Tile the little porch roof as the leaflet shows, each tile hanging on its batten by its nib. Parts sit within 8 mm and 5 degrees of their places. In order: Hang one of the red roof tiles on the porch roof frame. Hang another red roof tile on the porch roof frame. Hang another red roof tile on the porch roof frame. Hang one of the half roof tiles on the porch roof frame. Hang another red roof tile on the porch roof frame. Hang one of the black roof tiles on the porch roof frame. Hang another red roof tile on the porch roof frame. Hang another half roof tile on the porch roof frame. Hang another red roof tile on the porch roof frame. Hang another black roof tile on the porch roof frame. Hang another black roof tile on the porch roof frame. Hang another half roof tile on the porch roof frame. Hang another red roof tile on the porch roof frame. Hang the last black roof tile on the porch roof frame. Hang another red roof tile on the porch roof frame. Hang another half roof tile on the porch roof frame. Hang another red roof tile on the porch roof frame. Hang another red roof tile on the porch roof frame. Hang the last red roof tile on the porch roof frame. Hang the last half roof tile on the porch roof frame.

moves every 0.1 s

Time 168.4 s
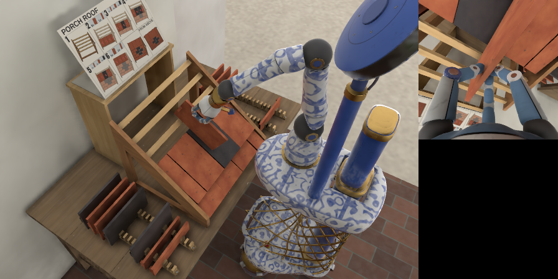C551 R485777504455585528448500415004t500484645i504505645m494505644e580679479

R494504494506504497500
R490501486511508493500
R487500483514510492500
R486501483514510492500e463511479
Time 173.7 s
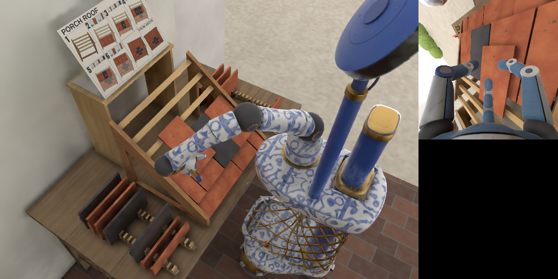C551 R482798464536570562411546499040t500472647i524514647m476514647e528715448

R503504495491512512500
R500504494491512512500
R498504493490512511500
R495505492490513511500
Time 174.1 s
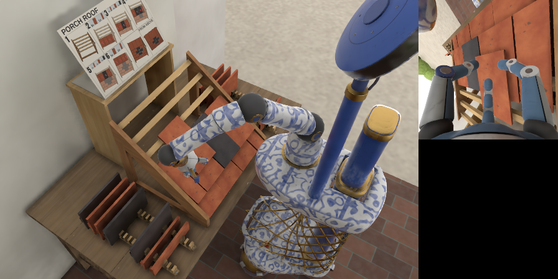C551 R483801461532584543405530512040t500472647i524514647m476514647e531709452

R492505491491512511500
R490505491492511511500
R489504491492510510500
R491503493493508508500
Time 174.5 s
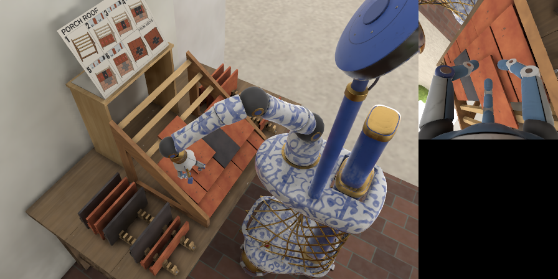C551 R479803456524593528405517525040t500472647i524514647m476514647e532706455

R493502494495506506500
R496501497
R499500499499501501500
hold
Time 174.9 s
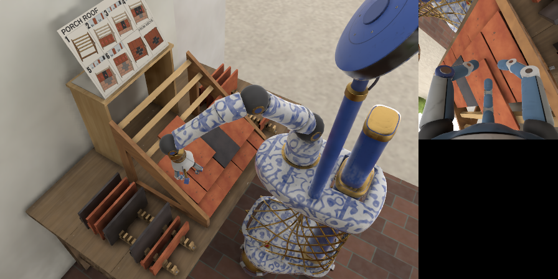C551 R476804455521595522405514530040t500472647i524514647m476514647e533705456

hold
hold
B500504500
B500511500
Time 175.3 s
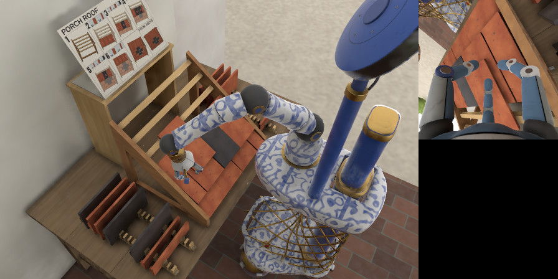C551 R476804454521595522405514529040t500472647i524514647m476514647e532705456

B500520500
B500528500
B501534500
B501539500
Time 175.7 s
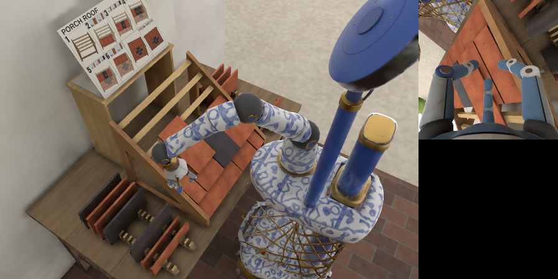C551 R470804443521595522405514529040t500472647i524514647m476514647e527705447

B501543500
B500545500
B500545500
B500544500
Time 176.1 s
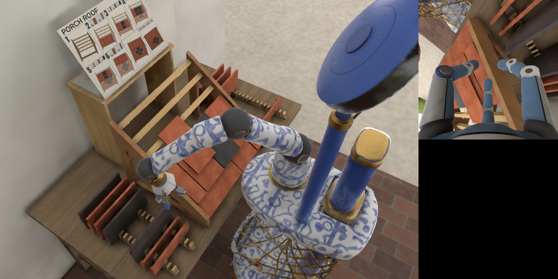C551 R460804427521595522405514529040t500472647i524514647m476514647e517705431

B501541501
B501537501
B500532500
B500525500
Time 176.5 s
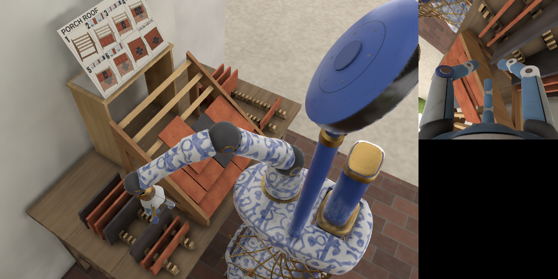C551 R451804414521595522405514529040t500472647i524514647m476514647e508705417

B500517500
B500509500
hold
hold
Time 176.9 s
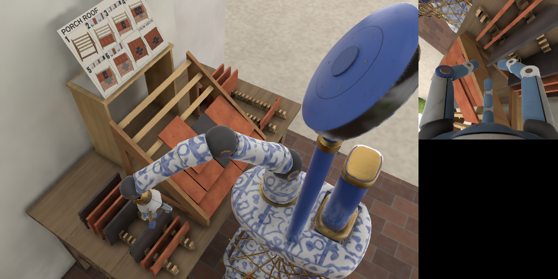C551 R450804411521595522405514529040t500472647i524514647m476514647e506705413

hold
hold
R499500499
R494504497498503502500
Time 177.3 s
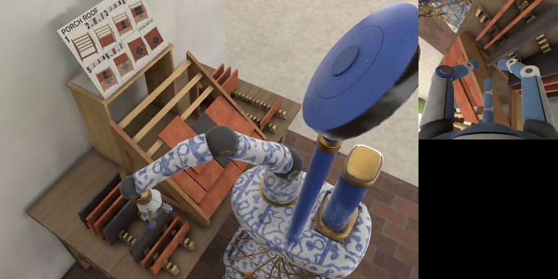C551 R449804411520595522405514530040t500472647i524514647m476514647e506705413

R488508494496506505500
R482512490494508508500
R478515487493510510500
R475518486492511511500
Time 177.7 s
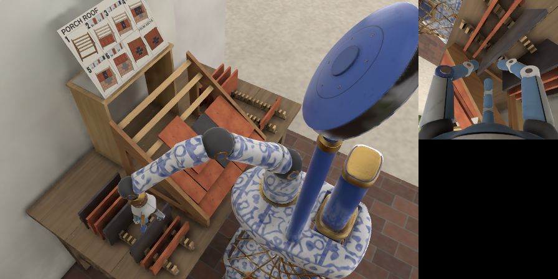C551 R441810406511599511409506541040t500472647i524514647m476514647e503707414

R475520486492511511500
R479524488493510509500
R484526491494507507500
R491523495496504505500
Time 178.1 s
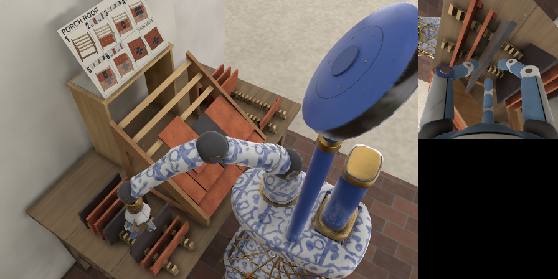C551 R433820401501600501414501552040t500472647i524514647m476514647e499713414

R496517498498502503500
R498509499
hold
hold
hold
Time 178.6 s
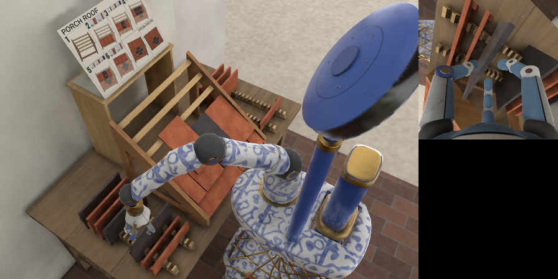C551 R432823401500600500415500553040t500472647i524514647m476514647e497715414

R500512501t500505500i496497500m504497500
R500524502
R499526502t500505500i496497500m504497500
R500519501t500505500i496498500m505498500
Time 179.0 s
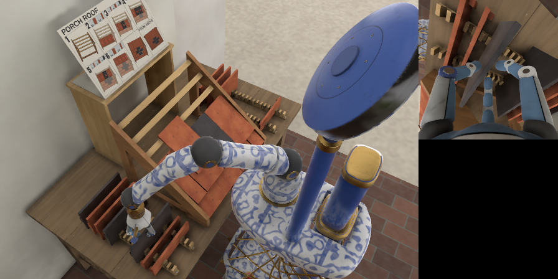C551 R432830402500600500415500553032t500476647i521512647m479512647e495719414

R500510500t500505500i496498500m505498500
R500504500t500505500i495498500m505498500
Rt500505500i495498500m504497500
R501500500t500501500i495497500m504497500
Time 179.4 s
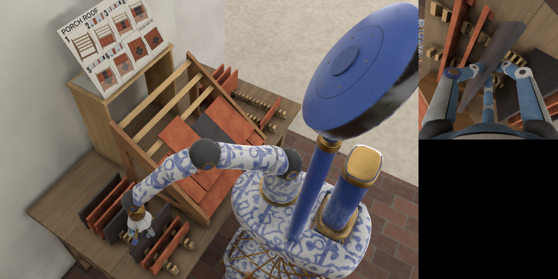C551 R432834402500600500415500553019t500483647i516509647m485509647e494720414

Rt500499500i496497500m505497500
Ri495497500m501500500
Ri495497500
Ri495497500
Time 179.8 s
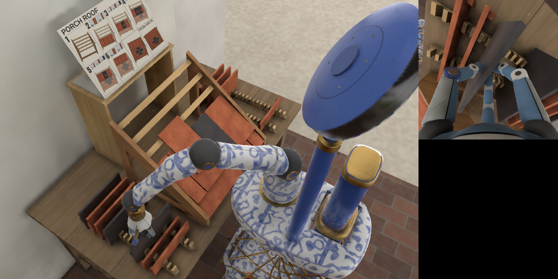C551 R432834402500600500415500553015t500482647i511507647m487508647e494720414

Ri494496499
Ri494496499
Rt500506497i492494495m507495496
Rt500518491i479487484m522487486
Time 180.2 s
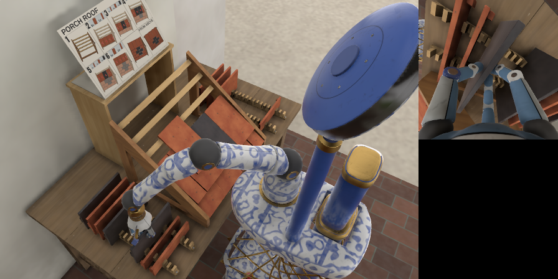C551 R432834402500600500415500553013t500481647i507505648m487508647e494720414

Rt500528483i469481470m532481474
R500499500t500530481i469479467m530482472
hold
Ri469480467
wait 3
R501498501
